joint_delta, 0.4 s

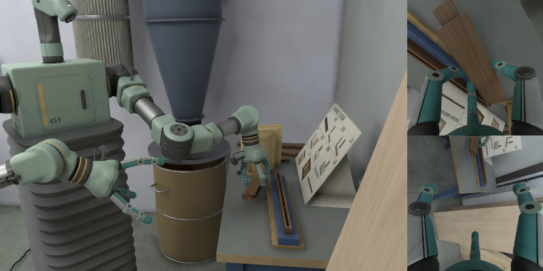R joints 62 35 -68 113 -117 51 -142, 492 46 220, 21 83 -51, 89 6 45, 142, tips 0 -82 147, 71 41 147, -71 41 147. L joints 67 -4 85 100 -20 -113 -27, 434 516 70, 18 8 -98, -86 -47 -19, 43, tips 0 40 147, 15 -18 143, -16 -19 143. Torso joints 363. Base. Camera 1173 -295 600, -75 58 -31, 62 79 -2

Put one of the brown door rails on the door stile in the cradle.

L501499493500496502502485t500484496i499505499m502507498 B500500500
